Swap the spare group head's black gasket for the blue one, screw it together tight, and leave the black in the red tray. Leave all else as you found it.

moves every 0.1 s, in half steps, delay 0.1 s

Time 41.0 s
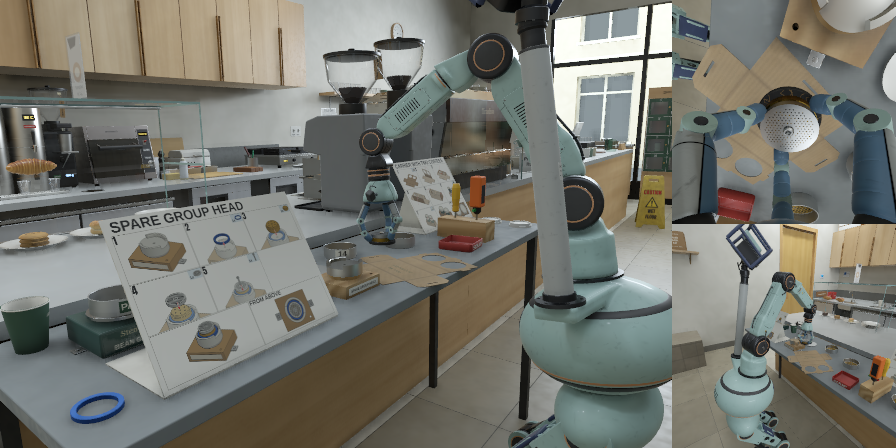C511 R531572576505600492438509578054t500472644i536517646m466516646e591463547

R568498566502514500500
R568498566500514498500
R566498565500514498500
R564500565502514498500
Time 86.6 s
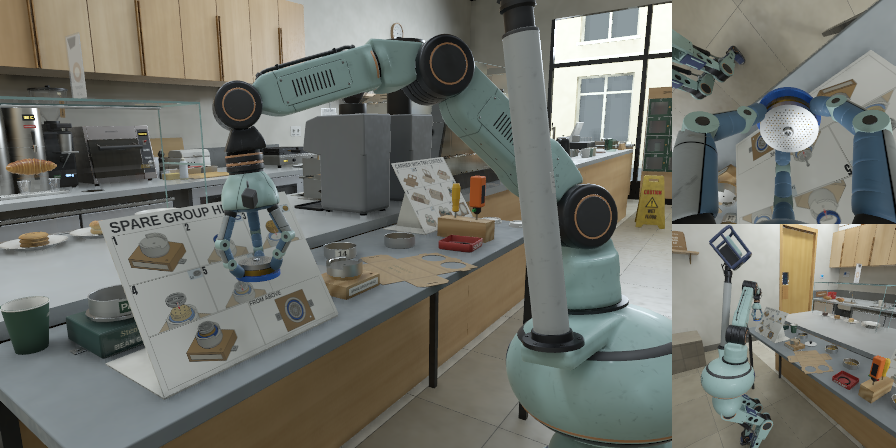C511 R467553444508600497406509533054t500472644i534518647m466518647e544477470

B501492500
B501492500
B501491500
B501490500
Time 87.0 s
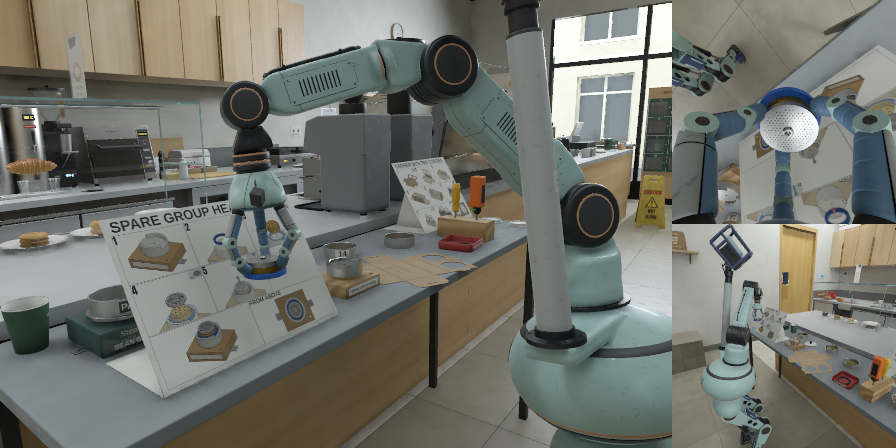C511 R469553447508600497406509533054t500472644i534518647m466518647e546477472

B501490500
B501490500
B502490500
B502489500
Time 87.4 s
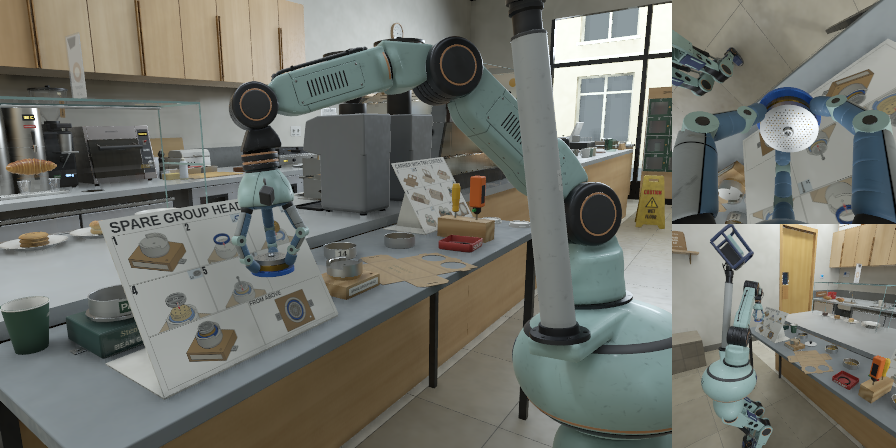C511 R472553450508600497406509533054t500472644i534518647m466518647e549477476

B501490500
B501490500
B501491500
B501492500
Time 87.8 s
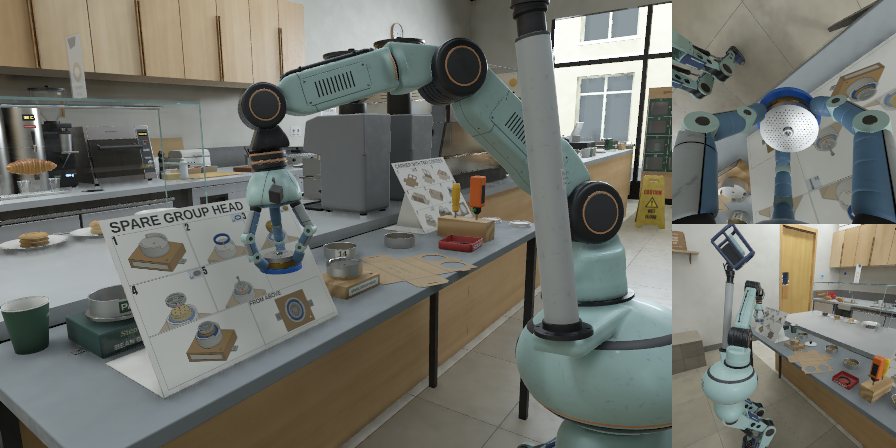C511 R475553453508600497406509533054t500472644i534518647m466518647e552477479

B501493500
B501493500
B501494500
B501495500
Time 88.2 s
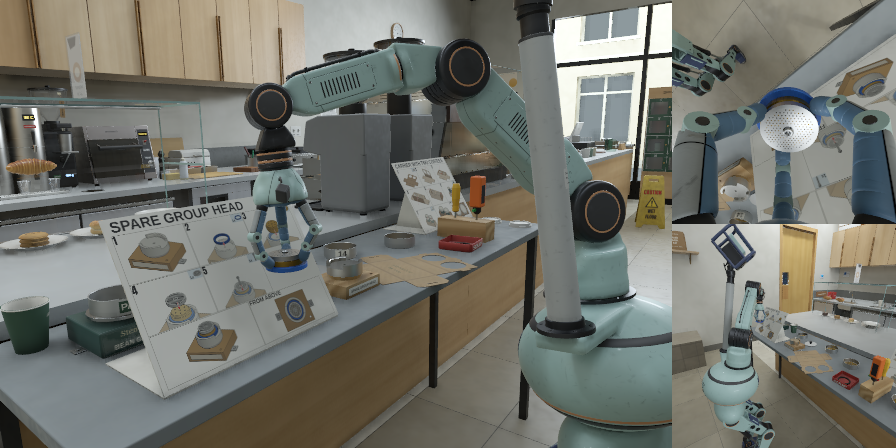C511 R477553456508600497406509533054t500472644i534518647m466518647e554477482

B500496500
hold
hold
B501499500
